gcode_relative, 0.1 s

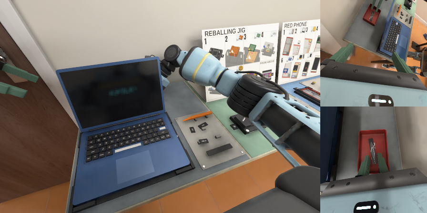R 690 -106 30, -1 69 -72, 99 13 11, 22. L 635 230 188, -1 -71 -71, -97 -17 18, 110. Base. Head -19 44. Camera 228 -27 389, 69 -23 -69, -32 -95 0

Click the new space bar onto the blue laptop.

T1 G91 G1 X-8.6 Y-12.6 Z7.5 A-1.6 B0.0 C-0.5 S33.5
